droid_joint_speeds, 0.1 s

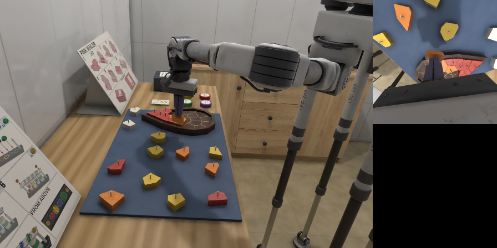R joints -27 104 92 113 77 83 46, 633 -227 111, -1 0 -100, 76 -65 0, 1. Torso joints 643. Base. Camera 967 584 531, -36 -80 -47, -92 39 5

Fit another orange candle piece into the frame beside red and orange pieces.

[0.70, 0.10, 0.15, -0.33, -0.09, -0.06, -1.55, 1.00, 0.000, 0.000, 0.000, 0.00]
